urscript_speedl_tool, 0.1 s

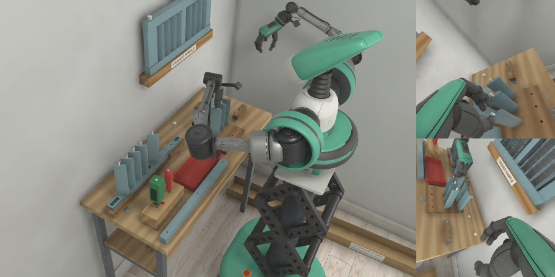R 335 973 1717, 0 100 0, -96 0 -27, 37, tips 14 21 124, 24 73 125, 6 74 126, -10 40 66, -22 39 60. L 103 1082 1412, 0 100 0, -17 0 -99, 17, tips 15 -31 125, 23 -63 125, 6 -63 125, -10 -40 67, -22 -39 60. Base. Camera 1291, 4 68 74, 100 -6 0

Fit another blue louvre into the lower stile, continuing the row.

speedl(in_tool([0.000, 0.000, 0.000, 0.00, 0.00, 0.00]), a=5) # right
rq_move(155) # right
set_thumb([0.000, 0.000, 0.000]) # right
set_index([0.000, 0.000, 0.000]) # right
set_middle([0.000, 0.000, 0.000]) # right
set_ring([0.000, 0.000, 0.000]) # right
set_little([0.000, 0.000, 0.000]) # right
speedl(in_tool([0.008, -0.001, 0.065, 0.00, 0.00, 0.00]), a=5) # left
rq_move(210) # left
set_thumb([0.000, 0.000, 0.000]) # left
set_index([0.000, 0.000, 0.000]) # left
set_middle([0.000, 0.000, 0.000]) # left
set_ring([0.000, 0.000, 0.000]) # left
set_little([0.000, 0.000, 0.000]) # left
set_base([0.000, 0.000, 0.00])
